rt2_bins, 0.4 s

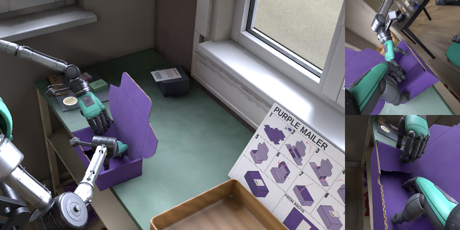R 452 -30 16, 1 1 -100, 67 74 1, 89, tips 14 -4 125, 21 96 126, 4 105 125, -12 100 122, -27 97 106. L 463 106 68, 18 -12 -98, 5 99 -11, 37, tips 14 -18 125, 21 -70 126, 4 -69 125, -12 -68 121, -28 -72 109. Base. Camera -31 -1057 1141, 45 64 -62, 83 -55 5

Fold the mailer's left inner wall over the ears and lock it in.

0 128 128 128 128 128 128 78 128 122 128 128 131 127 128 129 128 128 128 128 128 128 128 128 131 121 140 100 132 186 129 121 127 128 131 127 128 129 127 128 131 128 128 133 128 128 128 128
